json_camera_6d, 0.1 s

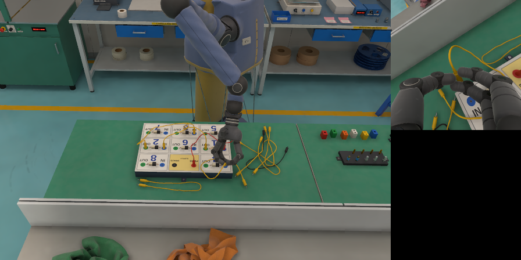R 137 155 1401, -13 99 4, -82 -13 56, 0, tips 0 -11 159, 15 12 161, -15 -1 157. Base. Camera 1194, 2 -73 -68
{"arm": {"position": [0.137, 0.155, 1.401], "rotation": [-0.563, -0.042, -0.825, -0.816, -0.133, 0.563], "gripper": 0.000, "thumb": [0.000, -0.011, 0.159], "index": [0.015, 0.012, 0.161], "middle": [-0.015, -0.001, 0.157]}, "base": [0.000, 0.000, 0.000]}

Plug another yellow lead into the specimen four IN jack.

{"arm": {"position": [0.135, 0.174, 1.419], "rotation": [-0.553, -0.042, -0.832, -0.823, -0.128, 0.554], "gripper": 0.000, "thumb": [0.000, 0.002, 0.151], "index": [0.015, -0.003, 0.153], "middle": [-0.015, -0.007, 0.153]}, "base": [0.000, 0.000, 0.000]}
